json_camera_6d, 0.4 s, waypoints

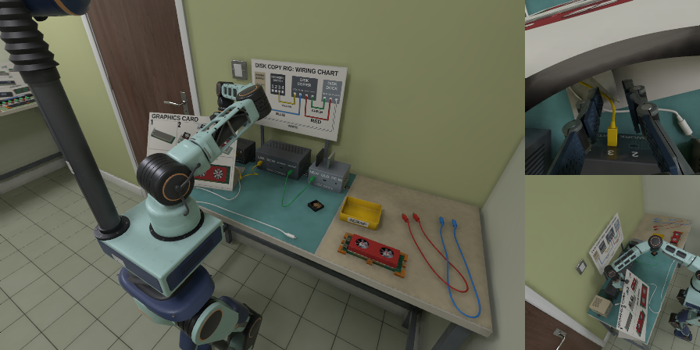R -171 -99 1215, -5 95 31, -97 -12 22, 30. Base. Camera 1527, -2 -83 -56
{"arm": {"position": [-0.171, -0.099, 1.215], "rotation": [-0.245, 0.292, -0.924, -0.968, -0.120, 0.219], "gripper": 0.030}, "base": [0.000, 0.000, 0.000]}

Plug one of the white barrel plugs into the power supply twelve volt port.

{"arm": {"position": [-0.172, -0.125, 1.209], "rotation": [-0.247, 0.285, -0.926, -0.967, -0.131, 0.217], "gripper": 0.030}, "base": [0.000, 0.000, 0.000]}
